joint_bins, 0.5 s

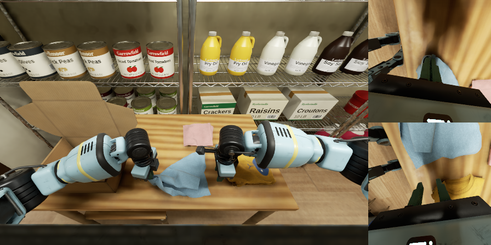R joints 78 37 -90 114 -111 85 -12, 368 -136 905, 1 0 -100, 100 0 1, 33. L joints 58 34 -68 113 57 -98 148, 369 137 889, 0 -1 -100, 98 -19 0, 2. Torso joints 509. Base. Head 0 44. Camera 106 0 1438, 72 0 -69, 0 -100 0

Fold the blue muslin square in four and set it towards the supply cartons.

127 125 127 128 126 128 129 77 127 128 129 128 128 128 130 7 128 128 128 128 128 128
